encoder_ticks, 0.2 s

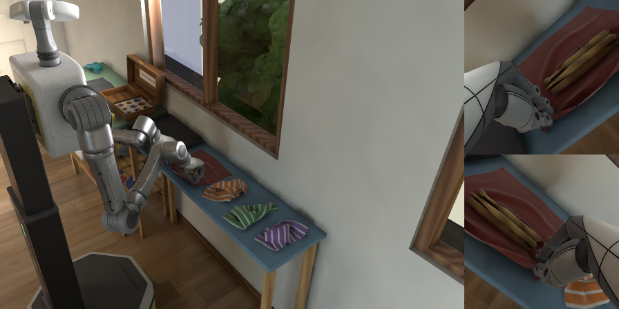R joints -1 13 -31 116 -6 -77 29, 490 -153 27, -3 0 -100, 99 10 -3, 0, tips 19 50 131, 23 61 137, 6 52 133, -11 46 60. L joints 15 19 -57 110 -8 -82 59, 491 44 22, -2 1 -100, -99 10 2, 0, tips 17 -40 136, 25 -52 135, 7 -51 135, -11 -46 60. Torso joints 812. Base. Camera -284 -1373 1137, 52 65 -56, 79 -61 3
2037,2196,1690,3373,1983,1168,2375,0,19,50,131,23,61,137,6,52,133,-11,46,60,2217,2270,1395,3302,1960,1118,2719,0,17,-40,136,25,-52,135,7,-51,135,-11,-46,60,812,0,0,2048

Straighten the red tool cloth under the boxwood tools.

2049,2194,1695,3378,1996,1141,2371,0,22,76,117,21,38,127,5,40,126,-11,46,61,2229,2266,1407,3312,1990,1091,2707,0,19,-58,130,24,-47,133,7,-46,133,-11,-46,60,812,0,0,2048
